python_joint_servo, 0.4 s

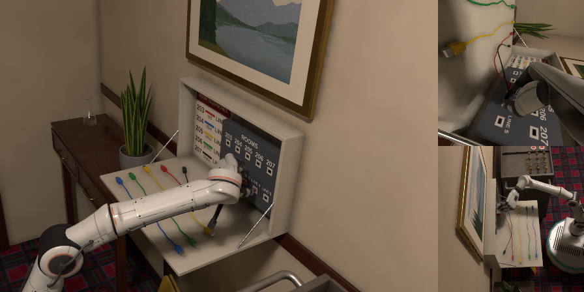R joints -3 17 61 36 81 -157, 735 237 107, 79 33 -51, -37 93 3, 1, tips 23 49 176, 23 79 179, 9 64 89, -15 61 79, -32 60 72. Torso joints 189. Base. Camera 298 -845 821, 27 86 -44, 96 -26 7
arm.servo_j([-0.060, 0.293, 1.060, 0.620, 1.418, -2.743])
arm.gripper.move(0.001)
arm.move_thumb(0.023, 0.049, 0.176)
arm.move_index(0.023, 0.079, 0.179)
arm.move_middle(0.009, 0.064, 0.089)
arm.move_ring(-0.015, 0.061, 0.079)
arm.move_little(-0.032, 0.060, 0.072)
torso.move(0.189)
base.move(0.000, 0.000, 0.000)

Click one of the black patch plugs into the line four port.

arm.servo_j([-0.058, 0.293, 1.066, 0.624, 1.414, -2.752])
arm.gripper.move(0.000)
arm.move_thumb(0.025, 0.080, 0.164)
arm.move_index(0.029, 0.046, 0.164)
arm.move_little(-0.031, 0.060, 0.072)
